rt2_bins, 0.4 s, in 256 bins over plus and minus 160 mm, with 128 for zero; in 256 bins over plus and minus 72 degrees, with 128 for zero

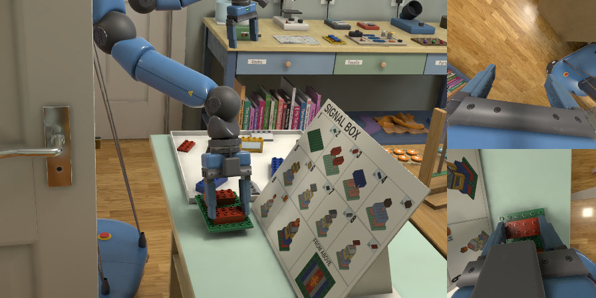R 497 -545 50, 13 -33 -93, -95 -32 -2, 62. L 521 342 197, 14 0 -99, -68 -73 -10, 94. Base. Camera 470 -1627 673, 0 91 -41, 100 3 7

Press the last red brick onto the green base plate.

0 113 87 124 120 127 123 113 128 128 128 128 128 128 0 128 128 128
